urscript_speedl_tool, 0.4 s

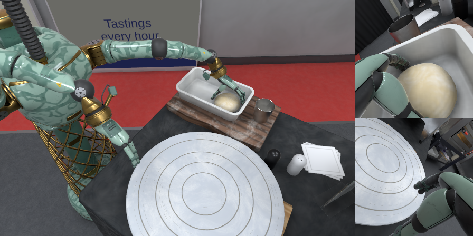R -149 567 370, 0 100 0, 73 0 -68, 81, tips 13 -10 103, 18 89 104, 3 90 105. L 205 715 713, -6 96 -27, -97 0 22, 81, tips 13 23 97, 18 -101 97, 3 -101 98. Camera 775, 0 75 66, 100 0 0

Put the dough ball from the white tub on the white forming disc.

speedl(in_tool([-0.001, -0.001, 0.000, 0.00, 0.00, 0.00]), a=5) # right
rq_move(0) # right
set_thumb([0.000, 0.000, 0.000]) # right
set_index([0.000, 0.000, 0.000]) # right
set_middle([0.000, 0.000, 0.000]) # right
speedl(in_tool([-0.002, -0.006, 0.011, 0.00, 0.00, 0.00]), a=5) # left
rq_move(0) # left
set_thumb([-0.001, -0.008, 0.003]) # left
set_index([0.000, 0.013, 0.007]) # left
set_middle([0.000, 0.012, 0.008]) # left
